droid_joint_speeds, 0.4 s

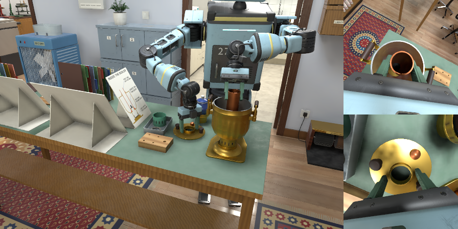R joints 78 45 -96 100 70 -71 27, 423 -231 826, 0 1 -100, -53 85 1, 76. L joints 104 5 -97 86 54 -79 -93, 560 -48 1060, 62 -1 -79, 0 -100 1, 49. Torso joints 503. Base. Camera 1571 -184 1458, -89 -11 -44, -12 99 0

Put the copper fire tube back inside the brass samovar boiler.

[0.00, 0.00, 0.00, 0.00, 0.00, 0.00, 0.00, 0.31, -0.02, 0.01, -0.01, 0.00, -0.02, 0.01, 0.01, 0.65, 0.000, 0.000, 0.000, 0.000]
